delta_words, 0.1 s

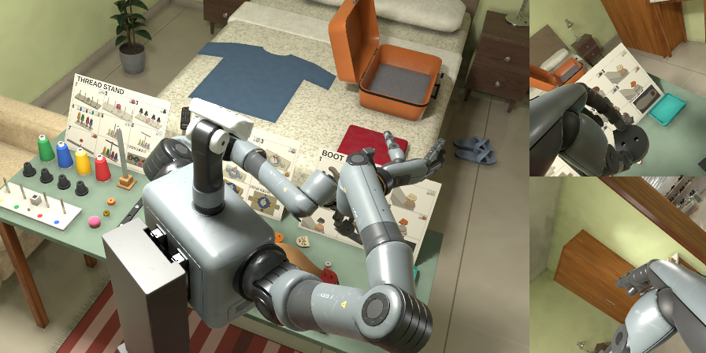R 383 788 972, 25 -4 97, 97 2 -25, 96, tips 17 -13 122, 29 106 123, 6 107 125, -18 107 121. L 288 1147 1045, 9 99 -7, -61 0 -79, 14, tips 15 -28 123, 26 -72 125, 6 -45 64, -13 -42 56. Base. Camera 1498, 4 69 73, 100 -6 0

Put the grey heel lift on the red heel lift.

R right 0 L left 30 down 38 near 15 tipaway 1 ccw 9 tipleft 2 close 14t503486496i499513497m500500500r500501501 B500500500
